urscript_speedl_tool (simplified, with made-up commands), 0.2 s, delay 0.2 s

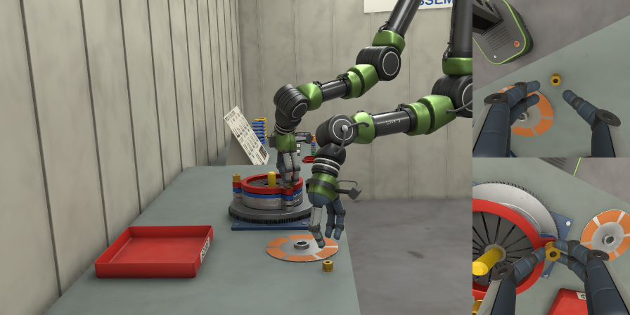R 124 391 1514, 3 100 -8, 30 -9 -95, 10, tips 0 -14 144, 12 13 145, -12 13 146. L 181 440 1179, 5 100 7, -61 9 -79, 35, tips 0 27 145, 12 -25 147, -12 -25 146. Base. Camera 519, -1 20 98, 100 6 0

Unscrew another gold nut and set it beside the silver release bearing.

right: speedl(in_tool([-0.003, 0.001, -0.001, 0.01, 0.04, -0.23]), a=5)
right: rq_move(255)
right: set_thumb([0.000, 0.000, 0.000])
right: set_index([0.000, 0.000, 0.000])
right: set_middle([0.000, 0.000, 0.000])
left: speedl(in_tool([0.000, 0.000, 0.000, 0.00, 0.00, 0.00]), a=5)
left: rq_move(185)
left: set_thumb([0.000, 0.000, 0.000])
left: set_index([0.000, 0.000, 0.000])
left: set_middle([0.000, 0.000, 0.000])
set_base([0.000, 0.000, 0.00])
